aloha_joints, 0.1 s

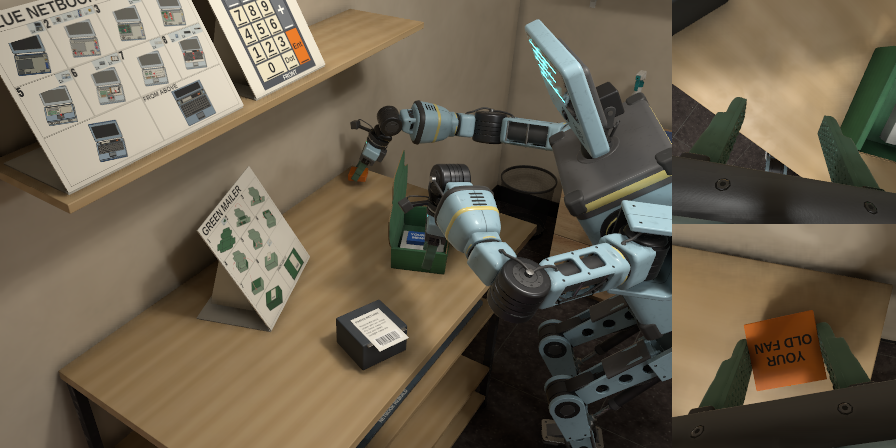R joints 111 37 -66 58 63 -72 21, 758 -373 37, 47 -2 -88, -6 -100 -1, 56. L joints 129 42 -77 109 89 -101 66, 522 189 141, 18 1 -98, 0 -100 -1, 65. Torso joints 298. Base. Camera 524 1472 1075, 14 -82 -55, -99 -15 -2
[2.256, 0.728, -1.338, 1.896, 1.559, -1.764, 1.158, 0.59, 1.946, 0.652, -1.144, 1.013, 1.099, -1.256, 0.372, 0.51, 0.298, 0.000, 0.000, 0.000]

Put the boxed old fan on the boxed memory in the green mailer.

[2.254, 0.727, -1.339, 1.896, 1.557, -1.763, 1.159, 0.59, 1.942, 0.723, -1.132, 1.199, 1.111, -1.323, 0.465, 0.42, 0.299, 0.000, 0.000, 0.000]
